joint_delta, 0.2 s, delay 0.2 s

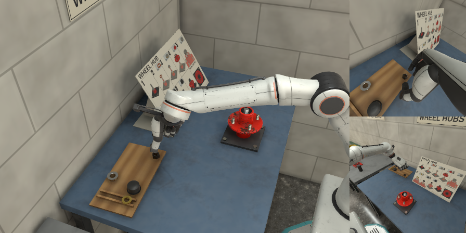R joints -21 29 73 -55 76 83, 768 166 117, 22 22 -95, 41 -91 -11, 30, tips 23 31 157, 23 102 158, 8 62 106, -14 57 94, -30 56 85. Torso joints 364. Base. Camera 263 965 1015, 36 -68 -64, -90 -44 -3

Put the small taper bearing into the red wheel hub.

R460617373478441534499t500500500i500500500m500500500r500500500l500500500 B500500500
